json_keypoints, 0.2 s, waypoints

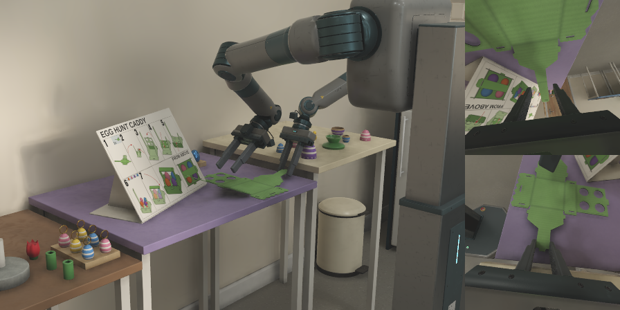R 556 -176 21, 0 50 -87, 100 -1 0, 33. L 558 130 105, 0 82 -58, -100 0 0, 56. Base. Camera -778 1526 661, 66 -70 -26, -73 -69 0
{"right": {"points": [555.5, -236.6, 125.0, 529.3, -176.3, 21.1, 582.5, -176.7, 21.1]}, "left": {"points": [557.5, 32.5, 173.9, 519.6, 130.5, 104.7, 595.9, 130.4, 104.7]}, "base": [0.0, 0.0, 0.000]}

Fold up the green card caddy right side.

{"right": {"points": [555.4, -234.7, 125.0, 529.4, -175.1, 20.8, 581.7, -175.2, 20.8]}, "left": {"points": [550.6, 31.6, 179.4, 499.9, 116.6, 94.9, 600.6, 116.4, 94.4]}, "base": [0.0, -0.1, -0.001]}
